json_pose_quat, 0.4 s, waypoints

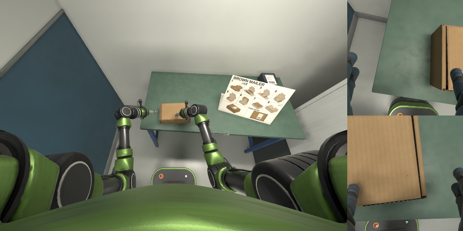R 548 -93 104, 41 -9 -91, 2 -99 11, 126, tips 0 -75 146, 12 74 147, -12 74 147. L 545 199 143, 51 -3 -86, 3 -100 5, 126, tips 0 75 146, 12 -74 147, -12 -74 147. Base. Head 0 62. Camera 97 1 937, 47 0 -88, 0 -100 0
{"right": {"position": [0.548, -0.093, 0.104], "rotation": [0.053, 0.977, 0.023, 0.207], "gripper": 0.126, "thumb": [0.000, -0.075, 0.146], "index": [0.012, 0.074, 0.147], "middle": [-0.012, 0.074, 0.147]}, "left": {"position": [0.545, 0.199, 0.143], "rotation": [0.020, 0.964, 0.019, 0.263], "gripper": 0.126, "thumb": [0.000, 0.075, 0.146], "index": [0.012, -0.074, 0.147], "middle": [-0.012, -0.074, 0.147]}, "base": [0.000, 0.000, 0.000], "head": [0.001, 1.082]}

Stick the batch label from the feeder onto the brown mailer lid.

{"right": {"position": [0.548, -0.092, 0.085], "rotation": [0.051, 0.977, 0.023, 0.208]}, "left": {"position": [0.545, 0.198, 0.142], "index": [0.012, -0.073, 0.147]}}
